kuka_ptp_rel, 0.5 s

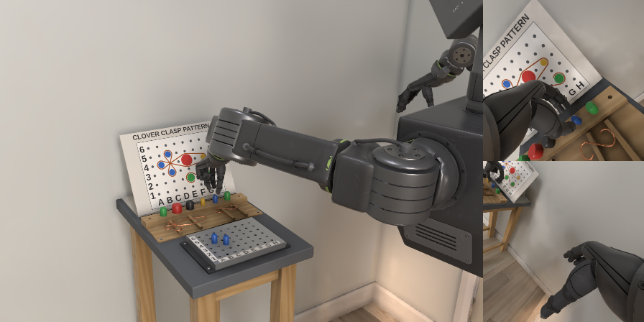R joints -60 78 87 125 85 -81 24, 388 -416 1033, 0 0 -100, 100 0 0, 81, tips 13 -10 103, 18 89 104, 3 90 105, -11 90 102, -24 88 86. L joints 93 11 -116 56 79 -42 49, 696 42 841, 0 0 -100, -98 17 0, 23, tips 12 -22 104, 20 -57 105, 5 -57 105, -8 -34 55, -18 -33 50. Torso joints 643. Base. Camera -249 802 1378, 69 -63 -35, -67 -74 1

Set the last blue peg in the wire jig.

L: PTP_REL {A1 -1.23, A2 -0.27, A3 -0.23, A4 -0.65, A5 -0.90, A6 0.86, A7 0.47}
